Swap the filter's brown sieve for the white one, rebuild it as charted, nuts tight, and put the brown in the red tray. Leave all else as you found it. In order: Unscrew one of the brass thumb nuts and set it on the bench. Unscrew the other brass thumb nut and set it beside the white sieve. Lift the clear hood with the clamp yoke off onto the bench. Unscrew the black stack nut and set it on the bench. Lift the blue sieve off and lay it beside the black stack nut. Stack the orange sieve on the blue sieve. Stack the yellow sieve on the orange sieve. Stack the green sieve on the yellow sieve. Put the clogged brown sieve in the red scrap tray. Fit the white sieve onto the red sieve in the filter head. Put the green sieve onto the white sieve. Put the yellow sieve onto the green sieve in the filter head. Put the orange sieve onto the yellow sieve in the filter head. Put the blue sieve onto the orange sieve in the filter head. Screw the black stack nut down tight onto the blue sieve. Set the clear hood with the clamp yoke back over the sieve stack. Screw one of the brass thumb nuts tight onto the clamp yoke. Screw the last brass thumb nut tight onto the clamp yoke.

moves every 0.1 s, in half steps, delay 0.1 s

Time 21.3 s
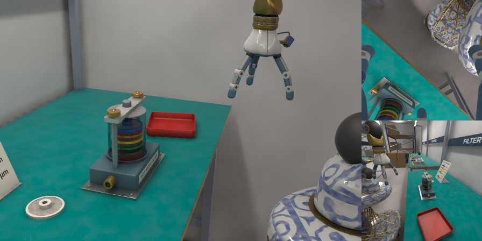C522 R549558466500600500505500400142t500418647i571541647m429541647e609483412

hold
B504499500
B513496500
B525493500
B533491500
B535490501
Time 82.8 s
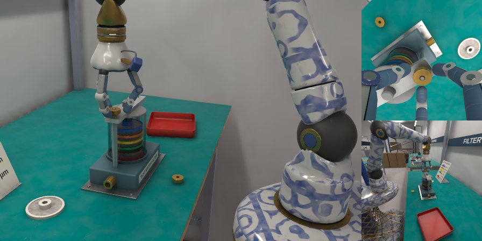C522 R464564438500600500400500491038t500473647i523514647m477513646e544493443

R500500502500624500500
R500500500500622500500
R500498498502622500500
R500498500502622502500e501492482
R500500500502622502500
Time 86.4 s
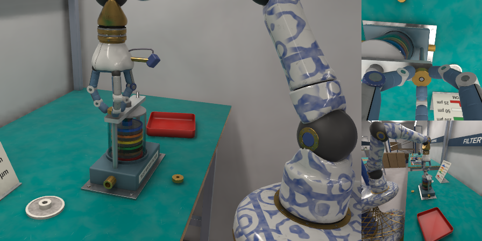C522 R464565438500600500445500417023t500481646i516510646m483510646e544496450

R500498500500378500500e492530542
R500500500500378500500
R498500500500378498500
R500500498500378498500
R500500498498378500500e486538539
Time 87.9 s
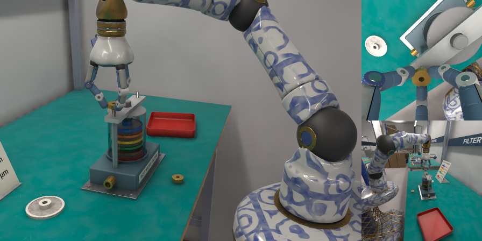C522 R464561438500600500600500508023t500480646i517510646m483510645e538512468

hold
R500498500
hold
hold
R500496500
R500490500
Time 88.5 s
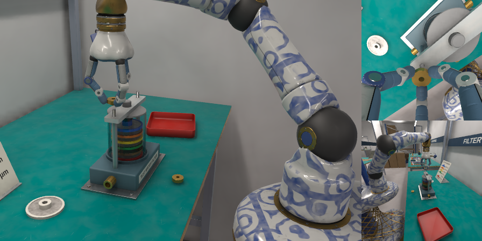C522 R464559438500600500600500508023t500480646i517510646m483510645e538511467

R491492477500514500500
R481500445500532500500
R467526408500554500500
R458558386500572500500
R456586381500582500500e435508442
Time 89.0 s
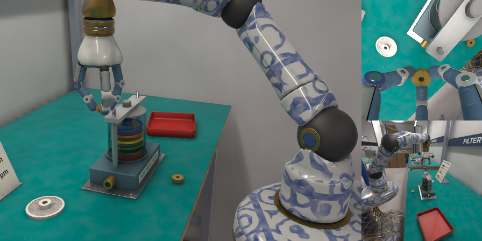C522 R459562424500600500598500479023t500480646i517510646m483510645e533509461

R462602394500584502500e439518449
R476610431500584502500e456518466
R490612467500586502500e475516483
R498612492500580502500e482516497
R502612500500570502500e482520499
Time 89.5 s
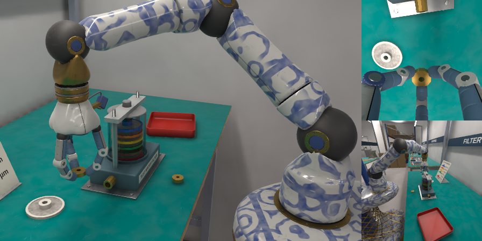C522 R452589405501600501555500417023t500480646i516510646m483510645e519513449

R502602500500548502500e480524501
R502586500498524502500
R500558500
R500530500t500513494i483490490m515491492
R502510500t500506497i492495496m507496497
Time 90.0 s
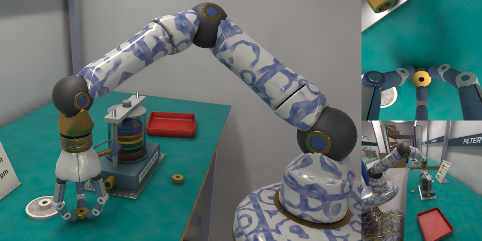C522 R451611405500600500529500404023t500480646i516510646m483510645e514519449

Rt500499500i500500501m500500501
Rt500499500i501501500m499500500
Rt500499500i502501500m499501500
R500500500t500499500i502501500m499501500
Rt500497500i503502500m497502500
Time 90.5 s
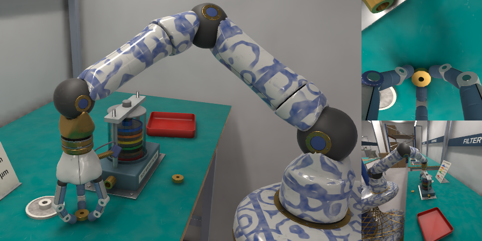C522 R452612405500600500529500404028t500478646i518511646m481511646e514519449

Rt500494500i506503500m495503500
R500496500i507504500
R500488500i504502500
R500470500m499501501
R500444500
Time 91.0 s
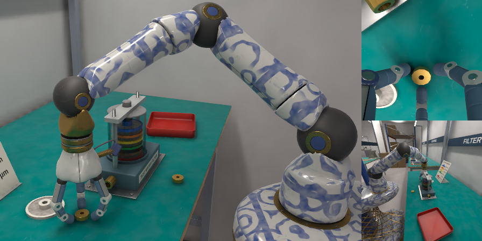C522 R452610405500600500529500404040t500472646i524514646m476514646e514519449

R500422502500506500500
R500406500502514500500
R500398502502524498500e525464485
R500396502500536498500e525466483
R503396514500544500500e531462484
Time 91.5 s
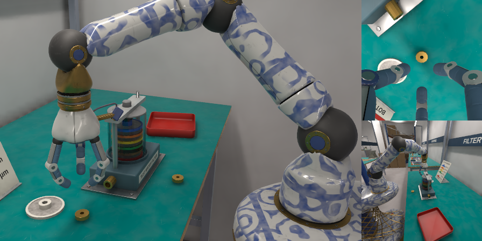C522 R452587405500600500516500401040t500472646i524514646m476514647e520510446

R510396535500548500500
R521400565500548500500
R529408596500548498500
R536426614500548498500
R540452622500548500500e565476521
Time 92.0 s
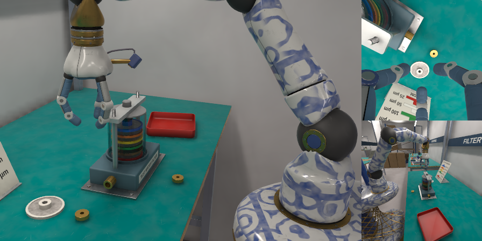C522 R458560424500600500469500405040t500472646i524514646m476514647e537497446

R541476624500548500500e557484523
R540490620500548498500e547488521
R534500606500542498500e535492516
R528504582502532498500e525496511
R517506551502522498500
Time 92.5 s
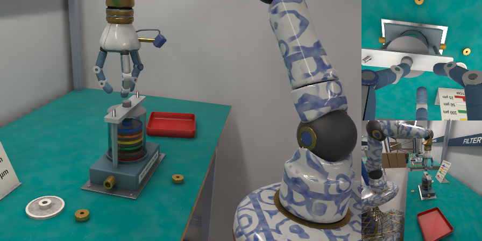C522 R467557451500600499437499423040t500472646i524514646m476514647e548494450

R507504524
R502502508500504500500
hold
hold
hold
R496512498
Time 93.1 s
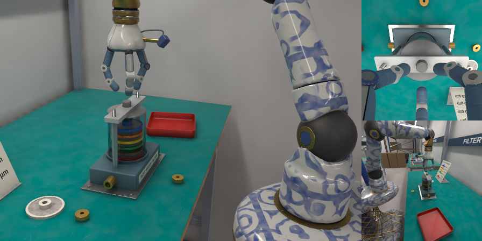C522 R468557456500600500431500428040t500472646i524514646m476514647e550494451

R496524498
R496534498
R500536498t500502501i498499501m503498500
R500528500t500507501i494496501m507496500
R500518500t500511500i490494500m511494500
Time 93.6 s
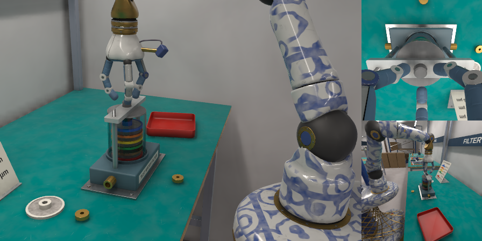C522 R468565456500600500431500428038t500473647i524514647m477513647e549495453

Rt500505499i496498499m503498499
R500502500t500507497i491495496m509495496
Rt500513493i483491490m516490490
Rt500520490i476486484m524486484
R500496500
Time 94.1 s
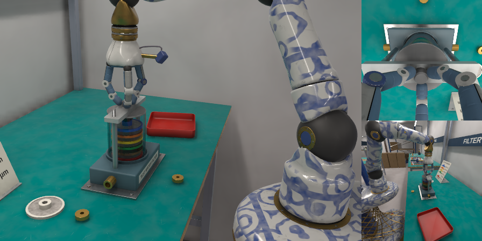C522 R468566456500600500431500428018t500482645i514508645m486508645e549496453

R500490500i479488487
R500480500m521487486
R500454500
R500428500i480488486
R500404498
